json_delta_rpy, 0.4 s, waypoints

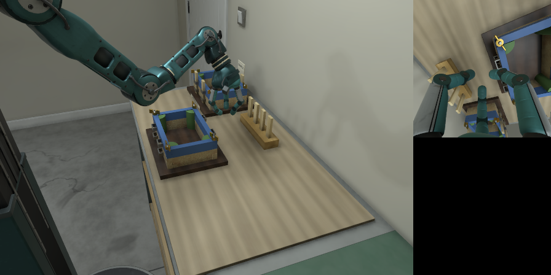R 558 158 198, 5 2 -100, -62 78 -1, 32, tips 0 -25 153, 21 12 152, -21 12 152. Base. Camera 202 -697 709, 26 79 -56, 95 -32 -2

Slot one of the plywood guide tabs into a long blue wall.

{"arm": {"position": {"x": 87.4, "y": 53.9, "z": 63.5}, "rotation": {"roll": -1.0, "pitch": -5.6, "yaw": 26.3}, "thumb": {"thumb_x": 0.0, "thumb_y": -0.1, "thumb_z": 0.0}, "index": {"index_x": 0.1, "index_y": 0.7, "index_z": 0.1}, "middle": {"middle_x": -0.3, "middle_y": 0.4, "middle_z": 0.1}}, "base": {"forward": 0.1, "left": 0.0, "turn_left": 0.0}}
